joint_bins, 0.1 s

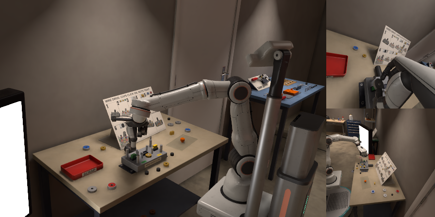R joints -43 8 101 -68 88 74, 536 252 127, 4 -4 -100, 73 -68 5, 17, tips 23 39 155, 24 91 157, 9 63 92, -14 60 82, -30 59 74. Torso joints 355. Base. Camera -326 1218 794, 55 -77 -34, -80 -60 6

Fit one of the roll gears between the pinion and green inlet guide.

132 120 141 130 119 131 3 128 129 128 128 126 128 128 128 127 128 128 128 128 128 128 128 128 128 128
